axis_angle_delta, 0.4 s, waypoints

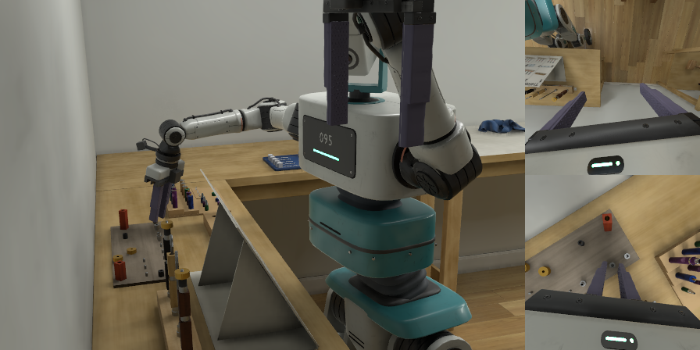R 341 -626 55, 17 -21 -96, -77 -63 0, 26. L 383 485 508, 0 0 -100, 0 100 0, 128. Base. Camera 770 1033 635, -41 -87 -27, -90 43 -2

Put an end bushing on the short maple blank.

right position: 0.2 -0.2 -2.3
left position: 0.0 0.0 0.0
base: 0.0 0.0 0.0
